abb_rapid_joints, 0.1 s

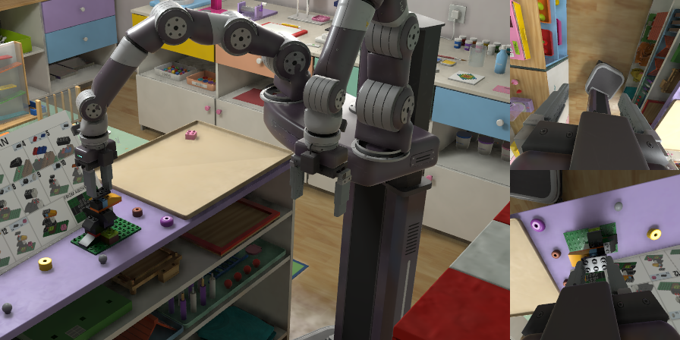R joints 11 62 1 76 0 41 -121, 552 -288 907, 0 0 -100, 94 34 0, 40. L joints 21 1 14 131 0 34 -3, 302 281 1075, 0 0 -100, 30 -95 0, 94. Torso joints 778. Base. Camera 1082 1265 1777, -48 -75 -45, -85 53 1
T_ROB_R: MoveAbsJ [11.4,62.3,1.3,75.6,-0.1,40.7,-121.1], vmax, fine, tool0;
T_ROB_R: g_MoveTo 40.4;
T_ROB_L: MoveAbsJ [20.9,0.7,14.4,130.8,-0.2,34.1,-3.3], vmax, fine, tool0;
T_ROB_L: g_MoveTo 94.0;
Set_torso [777.7];
Set_base [0.0,0.0,0.0];

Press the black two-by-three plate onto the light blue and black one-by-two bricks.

T_ROB_R: MoveAbsJ [11.5,62.3,1.4,75.7,-0.1,40.6,-121.2], vmax, fine, tool0;
T_ROB_R: g_MoveTo 29.2;
Set_base [0.1,0.0,0.0];
